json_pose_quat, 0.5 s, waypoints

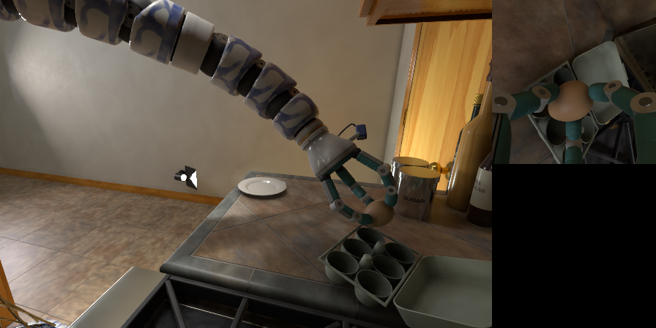R 869 -751 103, 33 -68 -66, -63 -68 38, 36, tips 0 -25 147, 22 13 146, -24 14 146. Camera 482 -1030 318, 43 85 -31, 89 -45 -1
{"arm": {"position": [0.869, -0.751, 0.103], "rotation": [0.303, 0.871, -0.265, 0.283], "gripper": 0.036, "thumb": [0.000, -0.025, 0.147], "index": [0.022, 0.013, 0.146], "middle": [-0.024, 0.014, 0.146]}}

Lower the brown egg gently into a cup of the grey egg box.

{"arm": {"position": [0.869, -0.746, 0.074], "rotation": [0.299, 0.875, -0.261, 0.279], "gripper": 0.021, "thumb": [-0.001, -0.014, 0.142], "index": [0.012, 0.007, 0.142], "middle": [-0.010, 0.005, 0.139]}}
